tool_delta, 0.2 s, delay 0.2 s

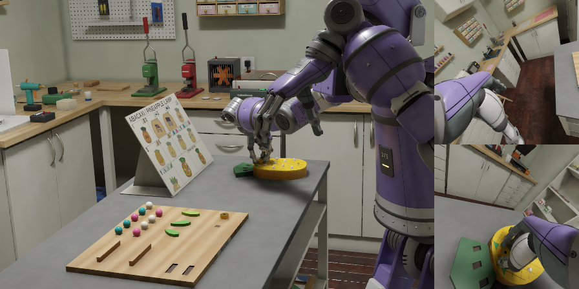R 124 657 2216, -1 100 0, 85 1 53, 18, tips 16 30 124, 24 64 125, 5 62 125, -10 43 56. L 117 288 1125, 0 100 0, 93 0 37, 96, tips 15 12 123, 21 -106 124, 4 -106 125, -13 -107 122. Base. Camera 1569, -1 26 97, 100 4 0

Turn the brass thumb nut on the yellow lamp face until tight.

R500501500500499418508t500495500i500504500m500505500r500500501 L500500500 B500500500
